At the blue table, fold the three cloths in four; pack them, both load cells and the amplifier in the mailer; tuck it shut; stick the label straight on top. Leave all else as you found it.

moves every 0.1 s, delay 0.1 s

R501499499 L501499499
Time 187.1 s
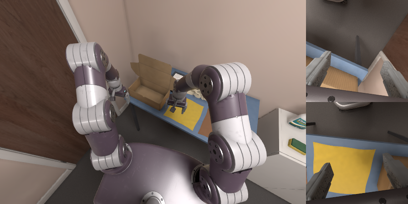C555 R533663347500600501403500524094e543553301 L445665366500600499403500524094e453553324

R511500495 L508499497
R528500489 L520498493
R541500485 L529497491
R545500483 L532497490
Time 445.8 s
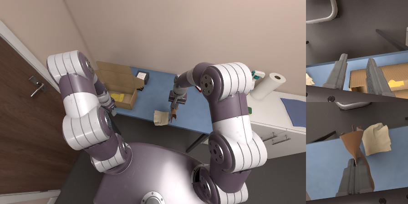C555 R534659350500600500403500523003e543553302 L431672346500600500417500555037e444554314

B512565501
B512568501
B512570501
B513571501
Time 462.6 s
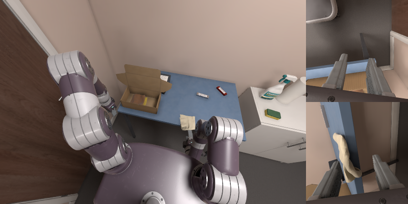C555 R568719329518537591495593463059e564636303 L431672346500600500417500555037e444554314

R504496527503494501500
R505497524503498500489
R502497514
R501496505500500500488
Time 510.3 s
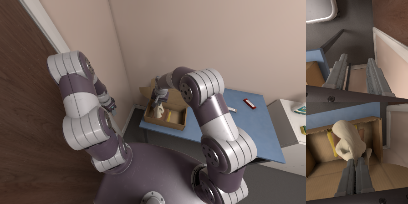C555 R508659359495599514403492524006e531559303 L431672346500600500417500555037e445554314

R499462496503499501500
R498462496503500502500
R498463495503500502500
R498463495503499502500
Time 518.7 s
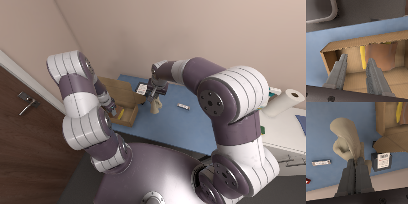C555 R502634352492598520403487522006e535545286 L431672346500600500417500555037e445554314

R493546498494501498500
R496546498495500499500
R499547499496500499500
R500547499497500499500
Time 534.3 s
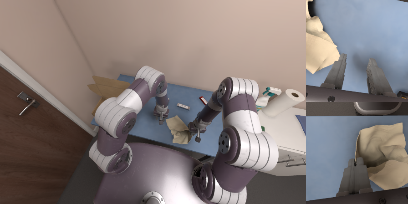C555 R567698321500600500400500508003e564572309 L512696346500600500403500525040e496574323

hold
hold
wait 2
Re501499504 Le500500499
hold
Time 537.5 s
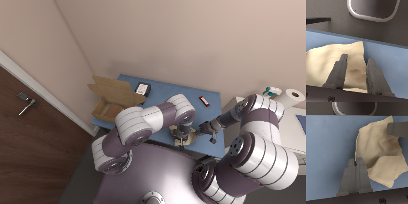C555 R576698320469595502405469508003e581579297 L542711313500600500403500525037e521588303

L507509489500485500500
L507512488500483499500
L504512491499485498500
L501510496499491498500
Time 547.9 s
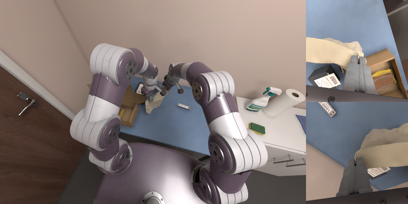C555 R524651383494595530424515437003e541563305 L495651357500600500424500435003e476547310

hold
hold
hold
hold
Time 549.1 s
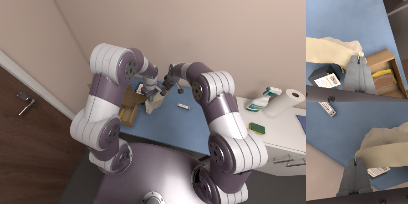C555 R524651383494595530424515437003e541563305 L495651357500600500424500435003e476547310

hold
hold
hold
hold
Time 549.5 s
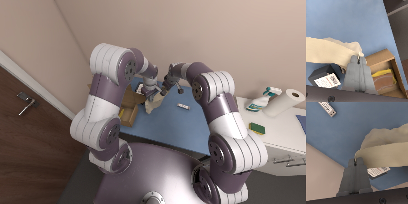C555 R524651383494595530424515437003e541563305 L495651357500600500424500435003e476547310

hold
hold
hold
hold
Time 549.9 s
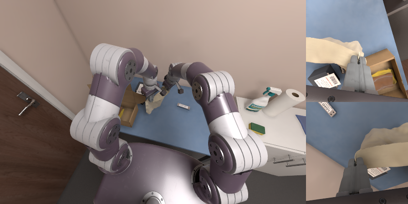C555 R524651383494595530424515437003e541563305 L495651357500600500424500435003e476547310

R499509502501500500500 L497509501
R498518504 L495519502
R500523502 L497524500
R503521498 L501522496
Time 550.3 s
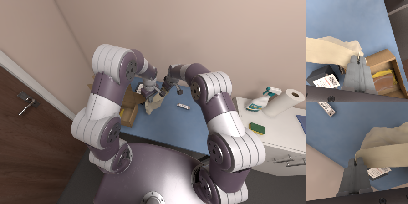C555 R524655384494595531424515437003e540566308 L494655358500600500424500435003e476549312

R508520492499500500500 L506520490
R511519487497500499500 L509519485
R512518485497500499500 L511518484
R512518485497500499500 L511518485
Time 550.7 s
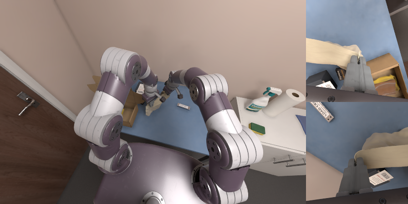C555 R526664381494596529424514437003e541569309 L496664355500600500424500435003e479553315

R512518485497500499500 L512518486
R513518485496500498500 L512517485
R513517484496500498500 L512517484
R512516484496500499500 L512517484
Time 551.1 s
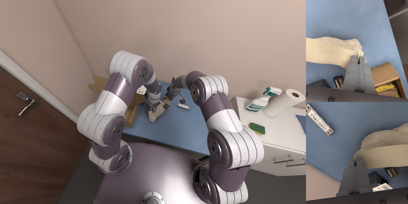C555 R531672376496597524424513436003e543571310 L501672349500600500424500435003e484556316

R512517484496500499500 L512517484
R513517484497500499500 L512516484
R513517485497500499500 L513516485
R512516484496500499500 L513516485
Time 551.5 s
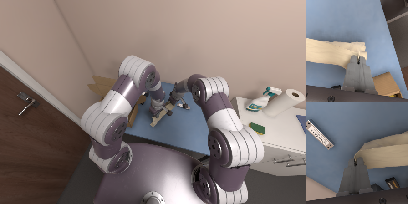C555 R537679370497598519424510436003e545573311 L506680343500600500424500435003e489560316

R513516484496500499500 L512517484
R513516484496500499500 L513516484
R513516483496500499500 L513516483
R513515483496500499500 L513515483
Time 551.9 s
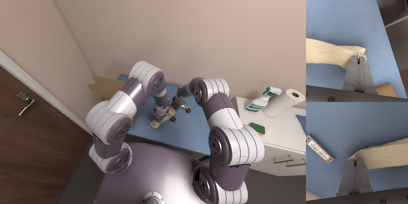C555 R542687364498599513424507435003e547576312 L511687337500600500424500435003e495565316

R514514483496500499500 L513514483
R513515483496500499500 L513514483
R513515483496500499500 L513515483
R513515483496500499500 L513515483
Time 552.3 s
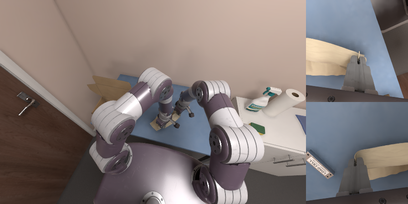C555 R548693357499600507424504435003e550579313 L517694331499600500424500435003e501570314

R513514484496500500500 L513514483
R513514483496500500500 L514514483
R513514482 L514514483
R514513482499500499500 L513514483
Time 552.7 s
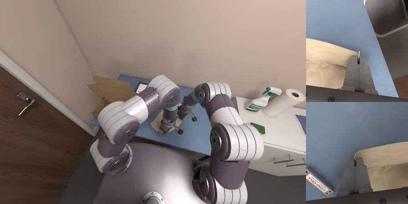C555 R553700350500600501424501435003e553583314 L522700324499600500424500435003e508576311

R514513483 L513513482
R513513483 L514513482
R513512483500500500500 L514513482
R513512483 L514513483
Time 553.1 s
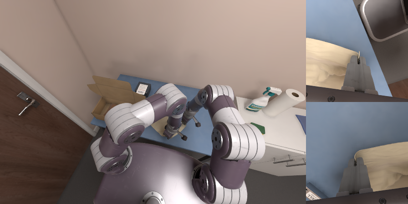C555 R559706343500600500424500435003e557586314 L528706317499600500424500435003e514581307

R513512483 L513513482
R514512483 L514512482
R514511482 L514511482
R513510483 L513511483
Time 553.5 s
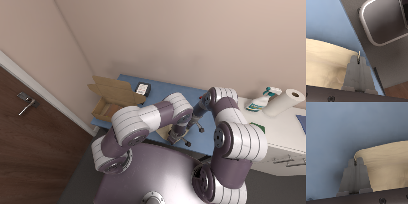C555 R565711337500600500424500435003e561588313 L534712310499600500424500435003e519587302

R507506489 L508507488
hold
hold
R499499500
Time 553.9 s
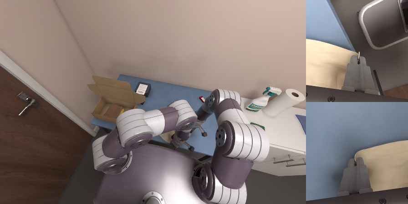C555 R568715332500600500424500435003e564590313 L538715306499600500424500435003e522590299

hold
hold
R499498499 L499499500
L498499500
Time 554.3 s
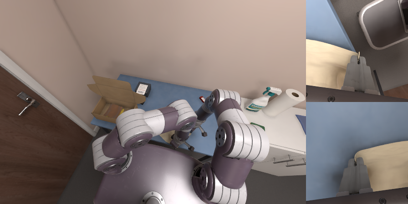C555 R569715332500600500424500435003e565590313 L538715305500600500424500435003e522590299

hold
hold
hold
R500503499 L499503499
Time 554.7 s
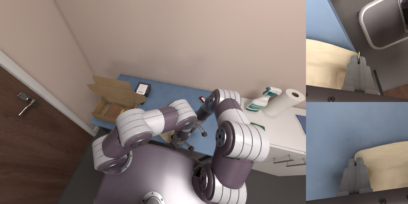C555 R569714332500600500424500435003e565590313 L538715306500600500424500435003e522590299

R500506499500500500511 L499506498500500500511
R502505501 L497505496
R503501503500500500523 L495501495500500500514
R504499504e503503497 L494499495e501499499
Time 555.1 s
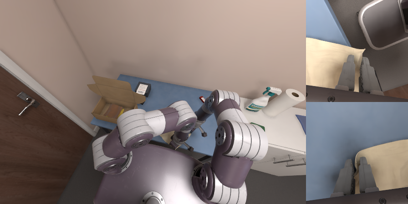C555 R569716333500600500424500435026e565592313 L537717305499600500424500435026e523592298

R505497505500500500510 L494498495500500499510
R505495504 L493495494
R504491504 L493491495500500500500
R500484505 L493484499
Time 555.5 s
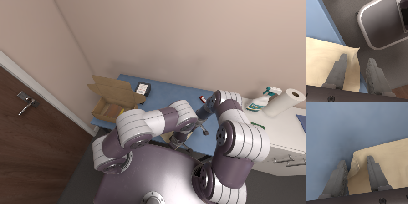C555 R572715335500600500424500435038e566592312 L535715303500600500424500435038e523590298

R497477506500499500503 L492479504500501500503
R495478508500492500500 L490482509500508500500
R495482509500485500500 L487490513500515500500
R496485510500481500500 L486494515500519500500
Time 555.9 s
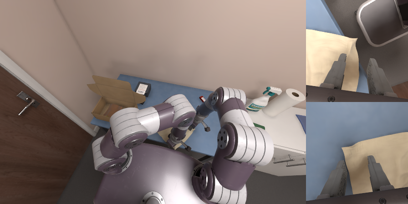C555 R571707338500600500429500429041e566586311 L532708305500600500419500441041e519583299

R497485509500480500500 L486494516500519500500
R497485510500480500500 L485494515500520501500
R496485509500480500503 L485494515501520501503
R496485509500481500500 L486494514501520500500
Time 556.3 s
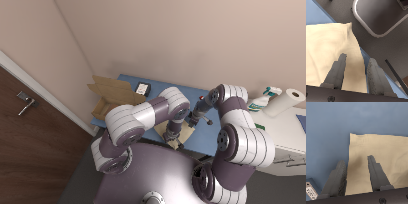C555 R570701342500600500452500412041e564582310 L526706312500600500406500466041e515580304

R496485509500481500500 L488494512500519500500
R495487510500480500500 L491494508500519500500
R494489510500480500500 L492494505500520500500
R493491510501481500500 L493494504500520500500
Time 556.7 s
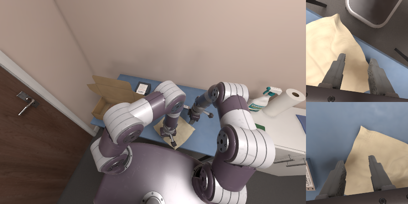C555 R568695346500600500479500402044e562579310 L522704316500600500400500494044e512578309

R492493510500481500500 L494495503500519500500
R492493511500481500500 L494495503500519500500
R493493511500480500500 L493495504500519500500
R493494510500480500500 L493494504500520500500
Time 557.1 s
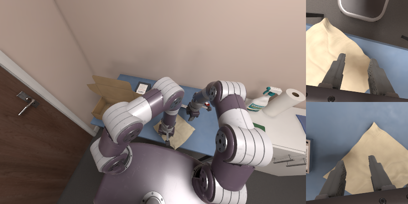C555 R565692351500600500507500400044e560578311 L519702318500600500402500522044e510576311

R492494510500481501500 L493494503500520500500
R492493510501481501500 L493495503500519500500
R492493509500481500500 L494495503500519500500
R492492510500480500500 L494494504500519500500
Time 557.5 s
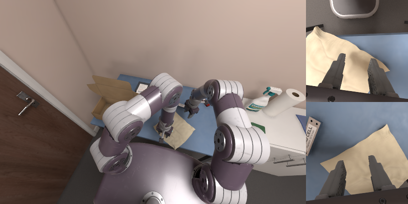C555 R563690355500600500531500405044e559578312 L517700319500600500411500546044e509573313

R492493511500480500500 L494494504500519500500
R493493510501481500500 L493495504500520501500
R493493510501483500500 L494495503500518501500
R495495506500489500500 L496496501500511500500
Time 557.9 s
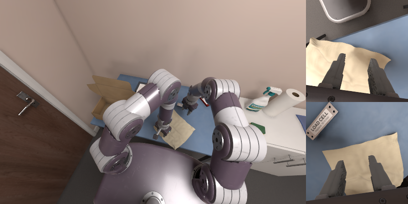C555 R560687360500600500560500420044e557578313 L514698321500600500430500572044e508571315

R498498501500495500500 Le485502489
Le485504487
Le485504486
Le485504486
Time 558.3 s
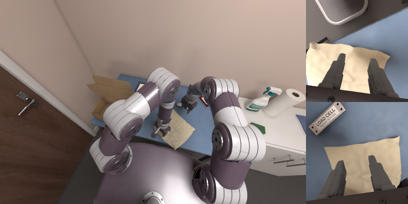C555 R559686361500600500566500425044e556578314 L513697322500600500435500576044e507570316

Le485504487
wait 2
R500511497 L502507498
R501523495 L505514498
R501530493 L507517497
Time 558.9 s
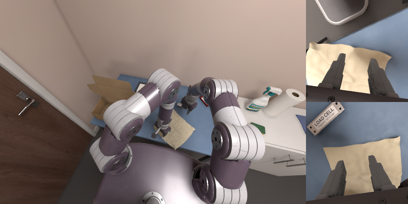C555 R559690360500600500565500424044e556579314 L514699322500600500435500576044e508571316

R501530493500500500497 L507517497500500500497
R501529493 L506517497
R501528494501500500496 L506517497
R501528494 L506517497
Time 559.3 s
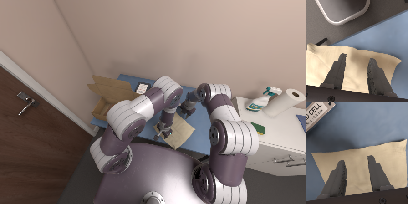C555 R560702358500600500565500424040e557587317 L517707321499600499435500576041e511579315

R501527493500499500500 L506516497
R500516496 L504510498
R500505498
hold
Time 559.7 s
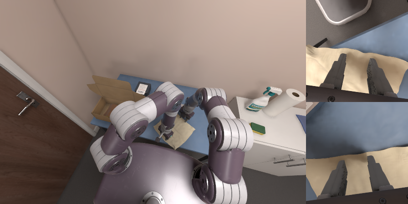C555 R560712356500600500566500425040e557595319 L519712320499600499435500576041e513585314

hold
hold
hold
R498506501 L498506501
R497511502 L496512503501499500500
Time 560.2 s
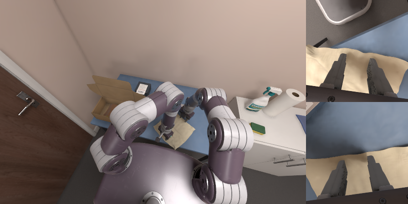C555 R560712356500600500566500425040e557595319 L519712320500600500435500576041e513585315

R497513501 L496513502
R498510500 L498510501
R499508499 L499508499
R500506499 L500506499
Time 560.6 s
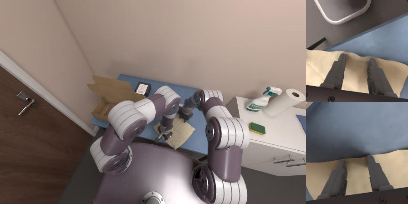C555 R559717357500600500566500425040e557600320 L519717321500600500434500575041e511591314

L500503499500500500497
R500502499500500500491 L499502499500500500490
R500502500500500500490
R500502499500500500490 L499502500500500500503
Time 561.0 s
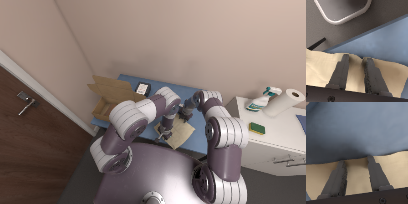C555 R560718357500600500566500425040e557601321 L519718321500600500434500575031e512592315

R500502499500500500504
R500502499500500500497 L500502500500500500490
L500502500500500500490
L500502500500500500504
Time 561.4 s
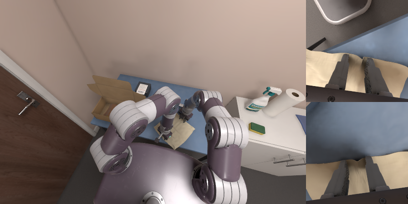C555 R560718358500600501566501425027e557601321 L519718322500600500434500575024e512592315

hold
R499501499500501500491 L499502499500500500490
R499502499 L499502499500500500490
R500502498500500500503
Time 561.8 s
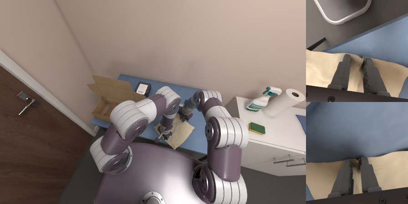C555 R560718358500600501566501425018e557601321 L519718322500600500434500575018e512592316

L499502499500500500503
R500502499499500500490 L499502499500500500496
R499502499499500500490
hold
